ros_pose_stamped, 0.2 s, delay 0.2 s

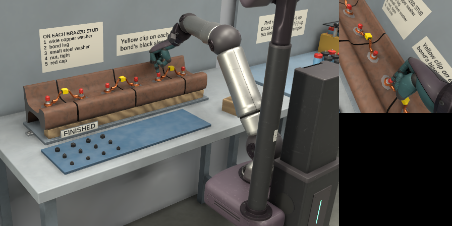R 686 -51 937, 2 0 -100, 86 50 2, 0, tips 21 44 81, 17 47 124, 6 44 74, -10 40 66, -22 39 60. Base. Camera -711 1003 1539, 71 -57 -41, -61 -79 4
pose: {position: {x: 0.6858, y: -0.0509, z: 0.9374}, orientation: {x: 0.498, y: 0.867, z: 0.006, w: 0.008}}
gripper: {position: 0.0000}
thumb: {thumb_x: 0.0210, thumb_y: 0.0437, thumb_z: 0.0805}
index: {index_x: 0.0173, index_y: 0.0470, index_z: 0.1241}
middle: {middle_x: 0.0062, middle_y: 0.0437, middle_z: 0.0743}
ring: {ring_x: -0.0099, ring_y: 0.0398, ring_z: 0.0664}
little: {little_x: -0.0223, little_y: 0.0390, little_z: 0.0600}
base: {forward: 0.0000, left: 0.0000, turn_left: 0.000}

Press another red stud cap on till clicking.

pose: {position: {x: 0.6793, y: -0.0554, z: 0.9113}, orientation: {x: 0.498, y: 0.867, z: -0.001, w: 0.001}}
thumb: {thumb_x: 0.0215, thumb_y: 0.0438, thumb_z: 0.0803}
index: {index_x: 0.0163, index_y: 0.0492, index_z: 0.1252}
middle: {middle_x: 0.0062, middle_y: 0.0437, middle_z: 0.0742}
ring: {ring_x: -0.0099, ring_y: 0.0400, ring_z: 0.0665}
little: {little_x: -0.0222, little_y: 0.0386, little_z: 0.0604}
